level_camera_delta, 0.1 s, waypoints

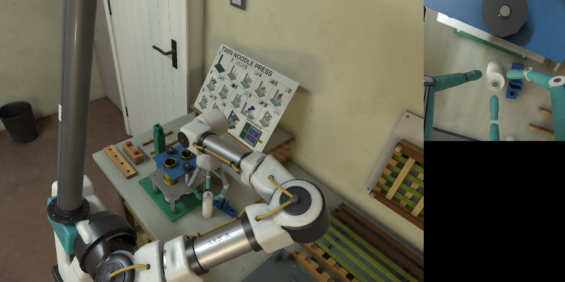R 19 813 694, 0 100 0, 86 0 51, 47, tips 0 -30 200, 26 15 200, -26 15 200. Base. Camera 929, 3 64 77, 100 -4 0

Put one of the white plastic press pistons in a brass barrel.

R500514500500499499501t500499500i500500500m500500500 B500500500
